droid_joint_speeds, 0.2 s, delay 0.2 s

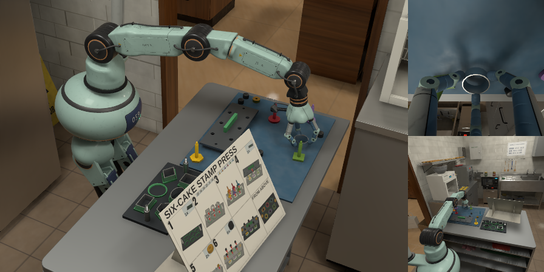R joints 4 66 32 0 66 -56, 740 -53 36, 18 -2 -98, 60 79 10, 46, tips 0 -32 146, 27 15 146, -27 15 146. Torso joints 303. Base. Camera 859 -1611 1211, -23 76 -61, 95 30 2

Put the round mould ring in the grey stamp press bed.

[0.13, -0.60, 0.76, 0.04, -0.16, -0.14, 0.78, 0.000, 0.000, 0.000, 0.000, 0.000, 0.000, 0.000, 0.000, 0.000, 0.000, 0.000, 0.000, 0.00]
